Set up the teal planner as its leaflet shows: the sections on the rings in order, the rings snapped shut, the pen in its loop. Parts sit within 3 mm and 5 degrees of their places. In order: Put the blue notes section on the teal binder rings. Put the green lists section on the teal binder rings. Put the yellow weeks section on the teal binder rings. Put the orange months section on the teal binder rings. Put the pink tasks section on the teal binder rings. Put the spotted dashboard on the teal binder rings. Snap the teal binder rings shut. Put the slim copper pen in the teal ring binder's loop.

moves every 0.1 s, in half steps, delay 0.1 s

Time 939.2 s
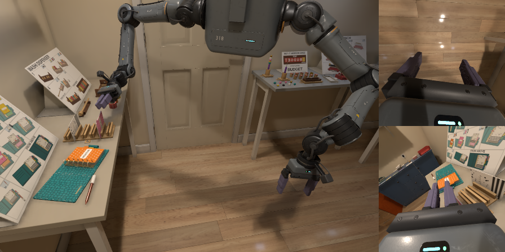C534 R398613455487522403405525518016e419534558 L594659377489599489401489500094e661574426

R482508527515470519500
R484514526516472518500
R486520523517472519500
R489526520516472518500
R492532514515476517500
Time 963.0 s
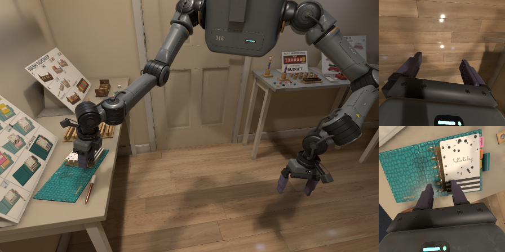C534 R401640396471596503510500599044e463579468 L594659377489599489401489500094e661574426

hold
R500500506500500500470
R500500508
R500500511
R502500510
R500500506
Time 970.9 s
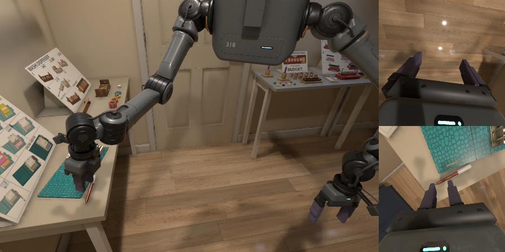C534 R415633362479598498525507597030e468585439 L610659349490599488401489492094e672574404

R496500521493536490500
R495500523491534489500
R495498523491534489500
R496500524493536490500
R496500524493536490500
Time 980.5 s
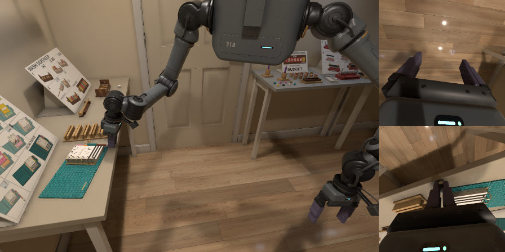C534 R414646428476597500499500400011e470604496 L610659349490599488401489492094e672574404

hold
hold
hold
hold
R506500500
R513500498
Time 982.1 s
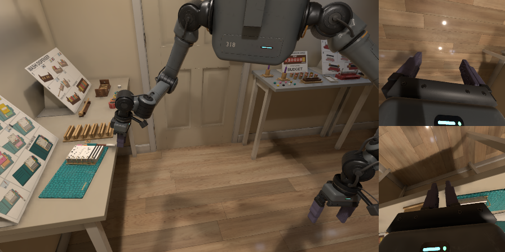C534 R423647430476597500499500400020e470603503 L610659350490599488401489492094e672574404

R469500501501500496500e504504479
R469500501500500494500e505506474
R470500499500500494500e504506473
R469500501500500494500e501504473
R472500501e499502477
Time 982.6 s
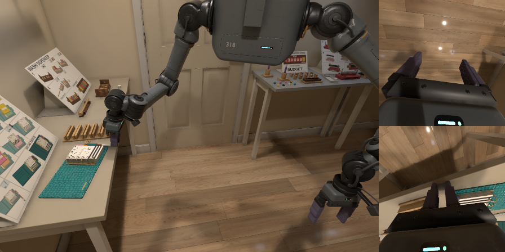C534 R416647431481598500499500400020e470605498 L610659349490599488401489492094e672574404

R479500499
R486500500
R492500500
R497498500
R507496501
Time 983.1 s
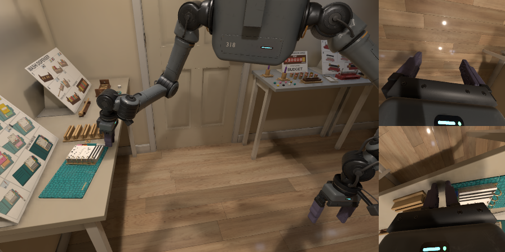C534 R410647431483598500499500400020e470605494 L610659349490599488401489492094e672574404

R521486504500500508500
R534468508500500517500
R543448510501500525500
R543430513501500531500
R537434513501500528500
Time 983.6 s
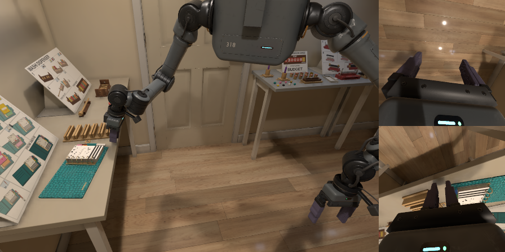C534 R417640432470595500499500400020e463599506 L610659349490599488401489492094e672574404

R526454511500500520500
R516474504499500510500
R508488500499500504500
R504496501
hold
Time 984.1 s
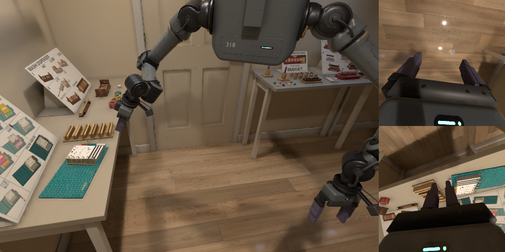C534 R423628435455589500499500400020e445583516 L610659349490599488401489492094e672574404

hold
hold
hold
hold
hold
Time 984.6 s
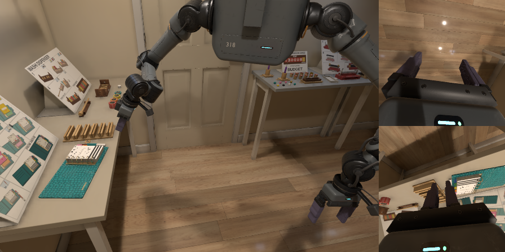C534 R423628435455589500499500400020e445583516 L610659349490599488401489492094e672574404

hold
hold
hold
hold
hold
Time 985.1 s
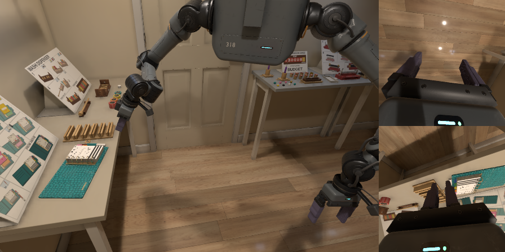C534 R423628435455589500499500400020e445583516 L610659349490599488401489492094e672574404

done
